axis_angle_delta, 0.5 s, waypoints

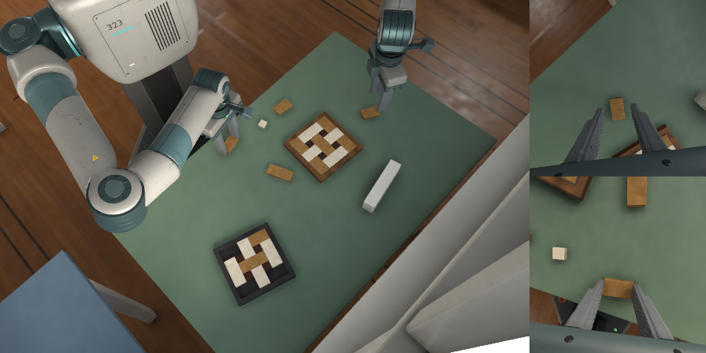R 333 56 19, 0 0 -100, 42 -91 0, 48. L 485 448 74, 1 0 -100, 94 -34 1, 45. Base. Camera 951 -109 1096, -40 16 -90, 54 84 -8

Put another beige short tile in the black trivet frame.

right position: 4.8 -2.7 4.2; rotation: -0.01 0.00 -1.00 5.5; gripper: 4.2
left position: 0.0 0.1 0.0
base: 0.0 0.0 0.0
